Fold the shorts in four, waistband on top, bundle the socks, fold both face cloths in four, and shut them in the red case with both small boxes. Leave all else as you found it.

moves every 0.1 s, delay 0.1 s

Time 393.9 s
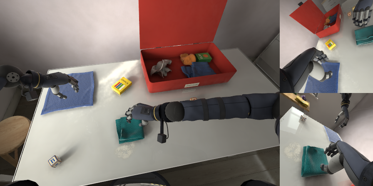C554 R495645310476597507407475527038t515520624i522573625m504573625r488574621l473576609e604578294 L419624336505600505428507431040t515481624i521426626m504426625r487425622l472424609e363562249 E500554

R505501509500487501500
R505502509500487500500
R505502509500487500500
R506502509500488500500
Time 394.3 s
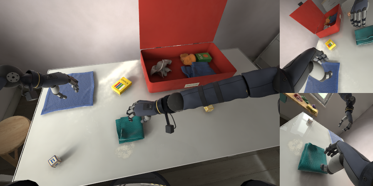C554 R497646314474597503404474508038t515520624i522573625m504573625r488574621l473576609e595559304 L419624336505600505428507431040t515481624i521426626m504426625r487425622l472424609e363562249 E500554

R506502508499489500500
R505503506499491501500
R504503505500492501500e487494504
R503502503500494500500e494501502
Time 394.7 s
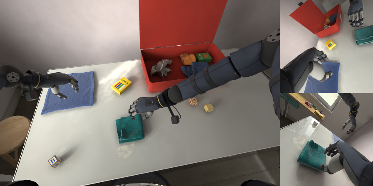C554 R499647317473596498404473494038t515520624i522573625m504573625r488574621l473576609e581545311 L419624336505600505428507431040t515481624i521426626m504426625r487425622l472424609e364562249 E500554

R503501502500495500500
R502501501500497500500
hold
hold
